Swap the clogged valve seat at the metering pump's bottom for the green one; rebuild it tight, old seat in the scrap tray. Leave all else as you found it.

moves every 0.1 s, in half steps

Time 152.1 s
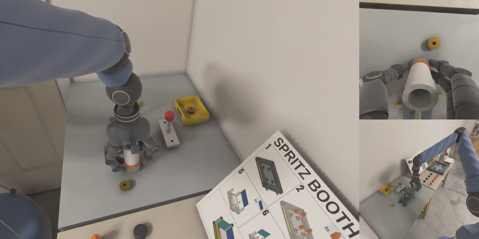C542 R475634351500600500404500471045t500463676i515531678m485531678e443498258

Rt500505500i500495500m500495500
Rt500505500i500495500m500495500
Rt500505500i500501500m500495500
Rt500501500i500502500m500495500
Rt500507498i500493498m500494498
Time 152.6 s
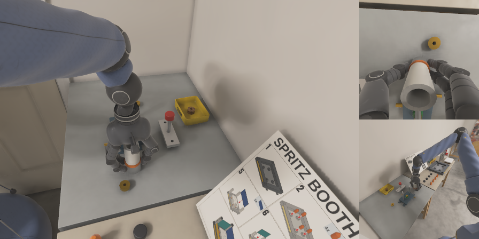C542 R475634351500600500404500471038t500468677i515529678m485527679e443498258

Rt500517495i500485496m500487496
Rt500517494m500487495
R498490499t500519494i500486496m500486495
R498480499t500520493i500485495m500485495e494490500
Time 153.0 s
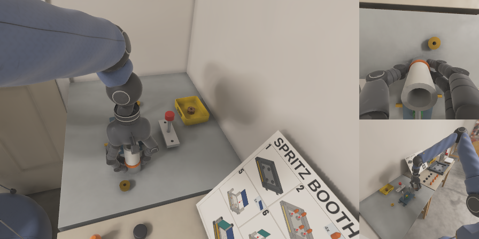C542 R475633351500600500404500471034t500470676i515526678m485525678e443498258

R497464501i500484495e485480500
R496444505t500520493
R493422510t500523492i500482494m500483494
R491404516t500525490i500480493m500481493
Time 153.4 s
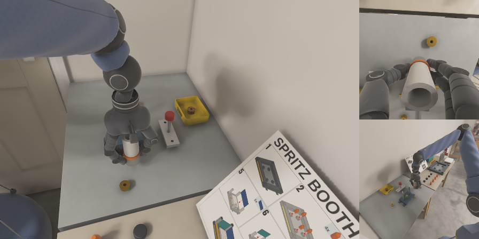C542 R474622352500600500404500471033t500470676i515526678m485525678e438491258

R489394528t500527489i500478492m500479492
R487394536
R484398545t500526490e474450530
R482402551e476448537
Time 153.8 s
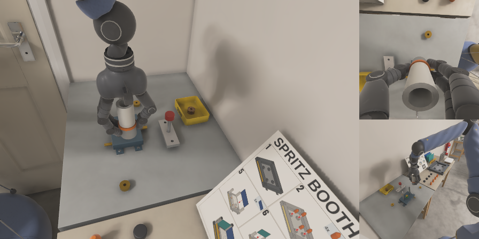C542 R472600359500600500404500471033t500471676i515526678m485525678e430479262

R480414559e483454541
R477428562
R477450562
R479474561
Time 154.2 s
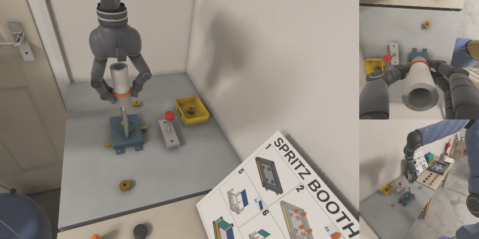C542 R468585372500600499404500471033t500471676i515526678m485525678e427469273

R482504553
R484528545
R486556538
R488582532
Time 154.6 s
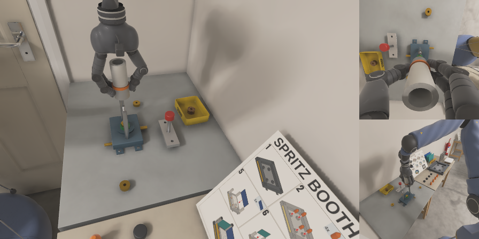C542 R464591383500600499404500471033t500471676i515526678m485525678e433470282

R491594522
R494592513
R494582506
R495566503
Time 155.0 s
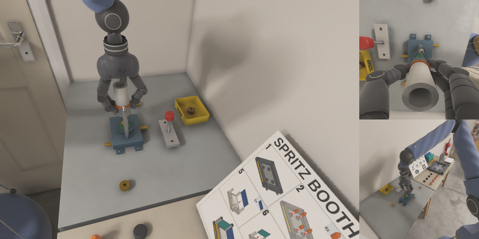C542 R463612387500600499404500471033t500471676i515526678m485525678e443478289

R496548501
R496534499
R496524499
R498516499
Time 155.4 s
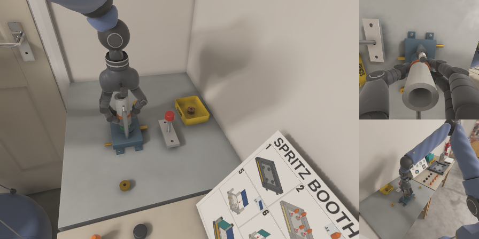C542 R463621387500600500404500471033t500471676i515526678m485525678e448483291

R498506499
hold
R496496499
hold
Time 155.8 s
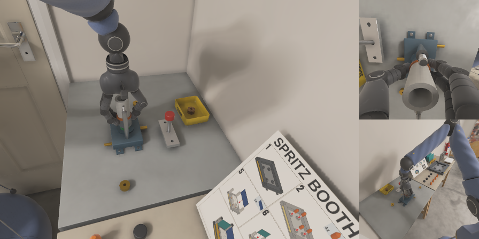C542 R463622387500600500404500471033t500471676i515526678m485525678e448483291

R498496499
hold
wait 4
R496498499
R494500500497500501500
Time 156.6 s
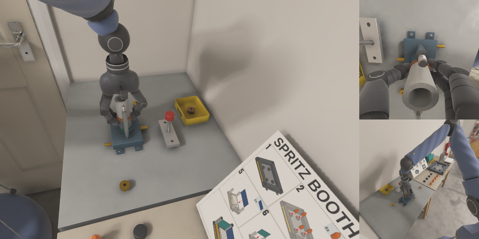C542 R463623387500600500404500471033t500471676i515526678m485525678e448483291

R496500501496500501500
R497498501
R496498499
R496500499
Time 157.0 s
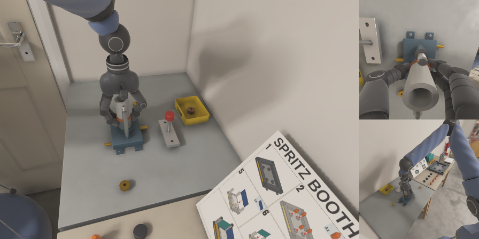C542 R463623387500600498404499471033t500471676i515526678m485525678e449483293

R498500499
R498500499
R498502499
R498502499
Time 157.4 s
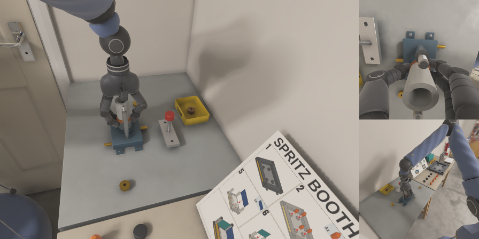C542 R463624387500600498404499471033t500471676i515526678m485525678e449483293

R498504499
R498504499
R496504499
R496502499
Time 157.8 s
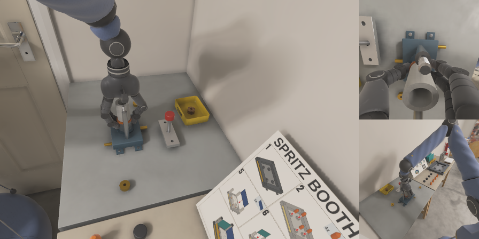C542 R463626387500600498404499471033t500471676i515526678m485525678e450484294

R498500499
R498496499
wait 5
Rt500520494i500483495m500484495
Rt500507498i500494498m500495498
Rt500499500i500501500m500501500
Rt500498500i500502500m500502500
Rt500497500i500503500m500503500
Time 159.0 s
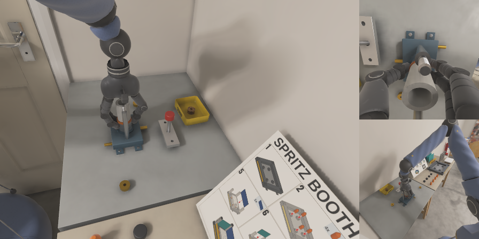C542 R463626387500600498404499471037t500468676i515528678m485527678e450484294

Rt500496500i500504500m500504500
Rt500487500i500514500m500516500
Rt500485500i500517500m500519500
Rt500489500m500515500
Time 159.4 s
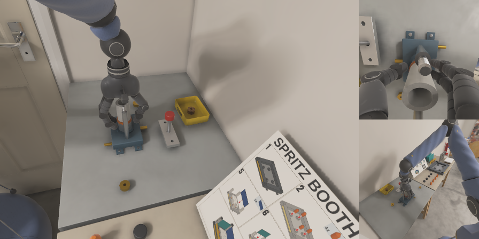C542 R463626387500600498404499471059t500458676i515539678m485539678e450484294

hold
hold
Ri500501500
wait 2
R497496501
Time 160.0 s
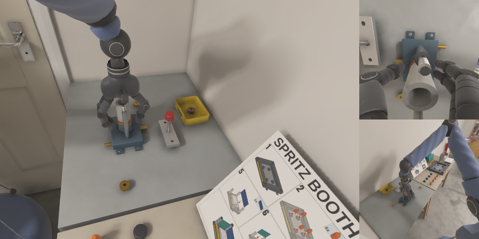C542 R463626387500600498404499471071t500453676i515546678m485546678e450484294

R497488501
R496478499
R496460499
R496444499
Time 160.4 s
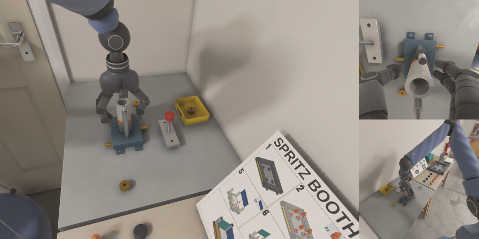C542 R463622387500600498404499471071t500453676i515546678m485546678e448482292

R497426501
R498416499
R498418499
R498430499
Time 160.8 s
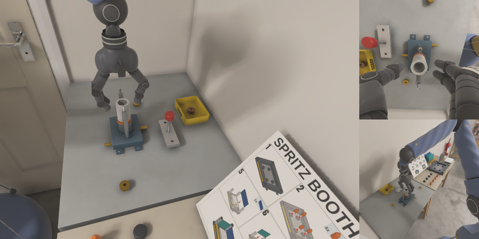C542 R463603387500600498404499471071t500453676i515546678m485546678e441475288

R506444500
R519456500500500500500
R545466497
R569474494
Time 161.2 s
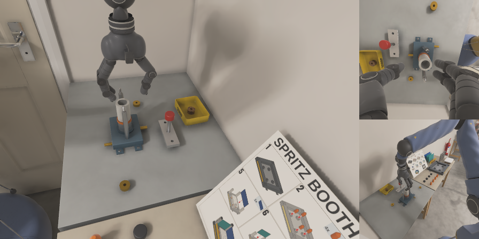C542 R470595386500600498404499471071t500453676i515546678m485546678e437472287

R588486494
R596500494503500499500
R594512495
R583522494
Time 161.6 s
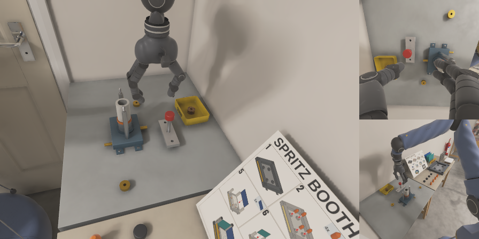C542 R491596386499600500404499471071t500453676i515546678m485546678e440473292

R563530494
R543534497501498496500
R521532498
R507526498
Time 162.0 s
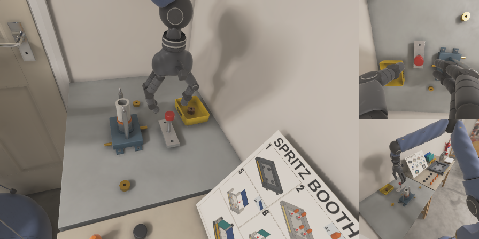C542 R500604385500600500405500470071t500453676i515546678m485546678e445478295

R498512499
hold
hold
R498496499
hold
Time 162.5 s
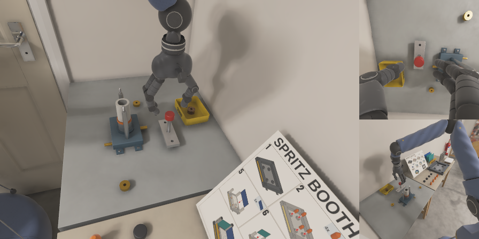C542 R500605385500600500405500470071t500453676i515546678m485546678e446478295

hold
hold
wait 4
R496516499t500505500i500495500m500495500
R496538499
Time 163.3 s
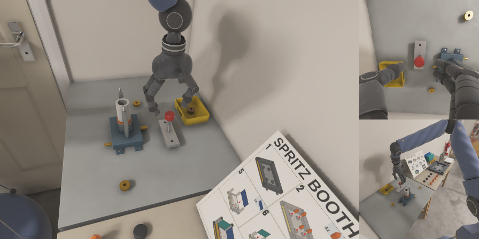C542 R500606385500600500405500470070t500453676i515546678m485546678e446479295

R498560499m500495500
R500570500500502500500t500505500i500495500m500495500
R498572499i500495500m500495500
R496568499t500504500i500495500m500495500
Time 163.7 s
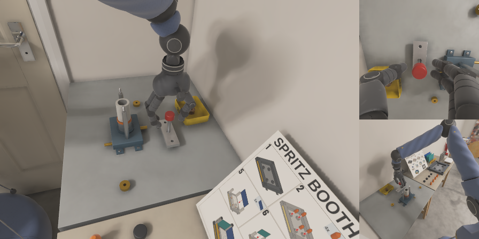C542 R500622385500600500404500471058t500460676i515540678m485540678e452486297

R496558499t500504500i500495500m500495500
R496546499t500504500i500495500m500495500
R496532501t500504500i500495500m500495500
R497520501t500504500i500495500m500495500
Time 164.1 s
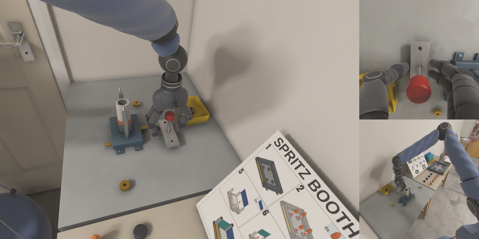C542 R500633385500600500404500471048t500464676i515534678m485534678e457492298

R498508499t500504500i500495500m500495500
Rt500504500i500495500m500495500
Rt500500501i500495500m500501500
Rt500504499i500497499m500497499
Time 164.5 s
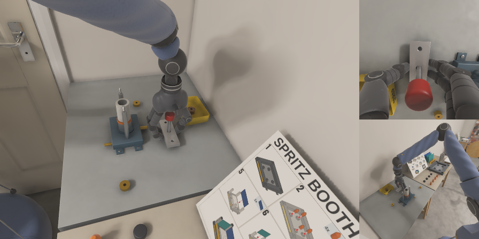C542 R500634385500600500404500471042t500466677i515530678m485531678e457493298

Rt500512497i500492498m500491498
R498498499t500521493i500487496m500485496
Rt500521493i500485495m500484495
Rt500522493i500483495m500483495
R496488499t500521493
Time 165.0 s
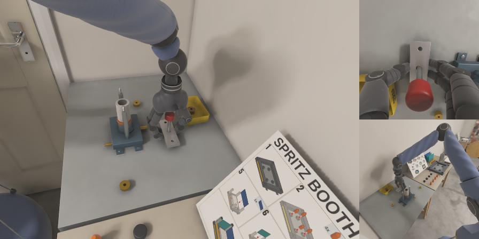C542 R500635385500600500404500471038t500469676i515529678m485529678e457493299

R496472499
R498462499
R497458501
R497458501
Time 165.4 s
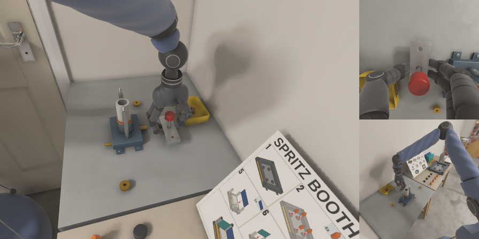C542 R500628385500600500404500471038t500469676i515529678m485529678e455490297

R498460499
R498460499
R496460499
R494456498
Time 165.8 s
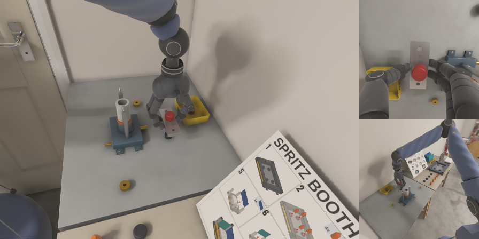C542 R500620385500600500404500471038t500469676i515529678m485529678e452486296

R496448501
R487432502
R473416500
R456404501
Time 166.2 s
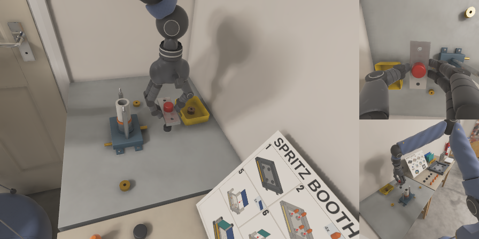C542 R498607385500600500404500471038t500469676i515529678m485529678e446480294

R441404503
R427414505e457460484
R419422506e455462482
R415432505e462470480
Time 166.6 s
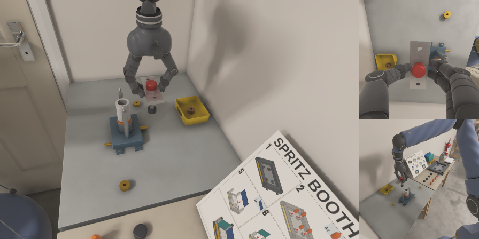C542 R483588386501600500404501471038t500469676i515529678m485529678e435470288

R417444504e469478480
R425460504e476486484
R436474505e493500483
R451488504e514518483
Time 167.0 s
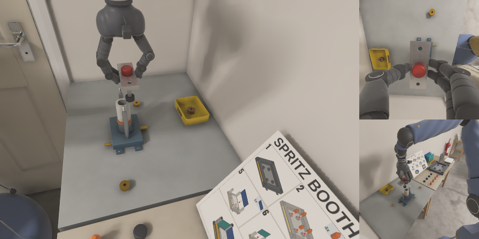C542 R467580386501600500404501471038t500469676i515529678m485529678e429466284

R466502500e526530485
R483506501e524526491
R491502501e513514498
Re506506500
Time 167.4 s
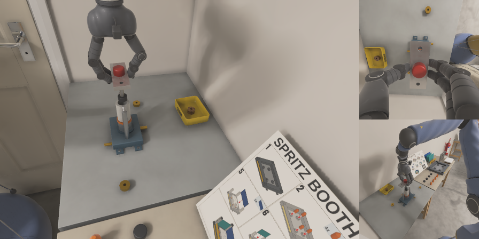C542 R463581386500600500404500471038t500469676i515529678m485529678e433470282

hold
hold
hold
hold
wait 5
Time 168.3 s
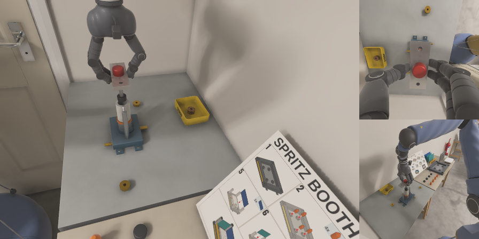C542 R463581387500600500404500471038t500469676i515529678m485529678e433470282

R496502501
R496508501501500503500
R497510501
R498512499
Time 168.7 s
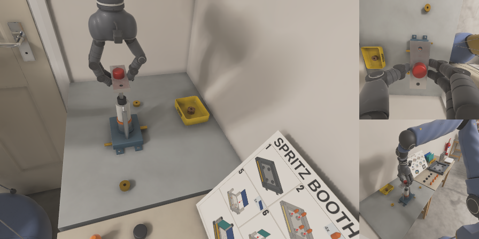C542 R463584387499600500404499471038t500469676i515529678m485529678e434472282

R496514499
R496520499
R496534499
R496546499
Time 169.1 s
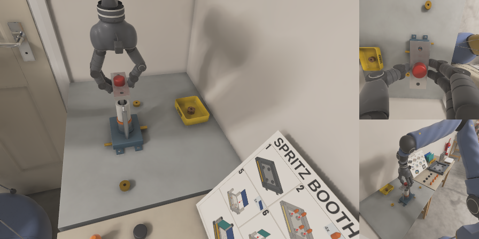C542 R463591387499600500404499471038t500469676i515529678m485529678e437475282

R496544499
R496532499
R496514501
hold
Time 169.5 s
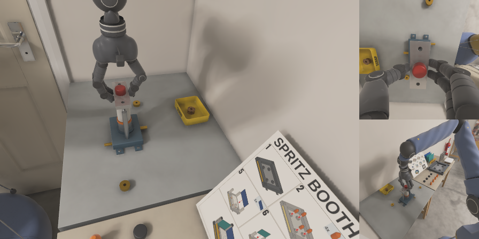C542 R463597387499600500404499471038t500469676i515529678m485529678e441478283

hold
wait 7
R498496499
hold
R498498499
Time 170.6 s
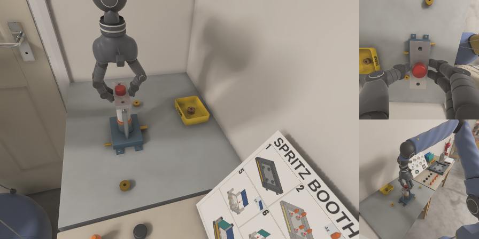C542 R463597387499600500404499471038t500469676i515529678m485529678e441478283

R498500499
hold
R496500499
R496502499
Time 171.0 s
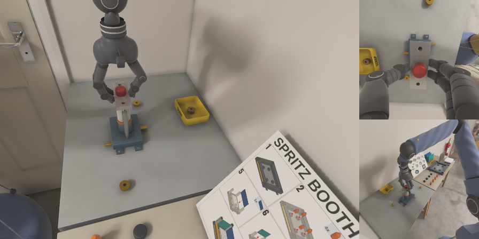C542 R463598387499600500404499471038t500469676i515529678m485529678e441479283

R496504499
R498506499
R498506499
R498506499
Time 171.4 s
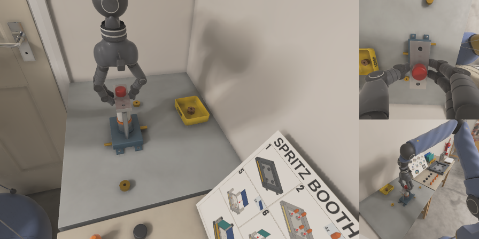C542 R463600387499600500404499471038t500469676i515529678m485529678e442480283

R496506499
R496508501
R496508501
R498506499
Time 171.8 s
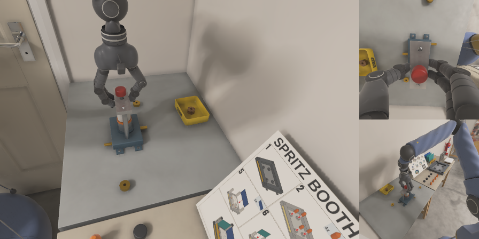C542 R463603387499600500404499471038t500469676i515529678m485529678e443481284

R498504499
hold
R496496499
hold
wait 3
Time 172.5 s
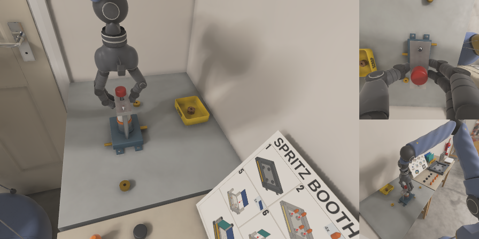C542 R463603387499600500404499471039t500468676i515530678m485530678e444481283

hold
Rt500518495i500485496m500486497
Rt500508498i500494499m500494499
Rt500499500i500501500m500501500
Rt500498500i500502500m500502500
Rt500497500i500503500m500503500
Rt500497500i500504500m500504500
Rt500494500i500506500m500505500
Rt500496500
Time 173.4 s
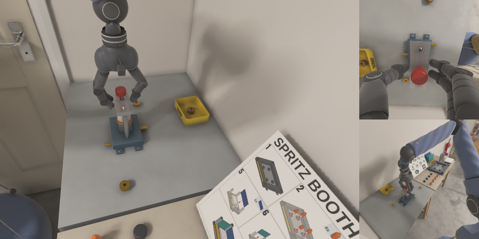C542 R463603387499600500404499471050t500463676i515535678m485535678e444481283

Rm500503500
hold
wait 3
R498490499
R498480499
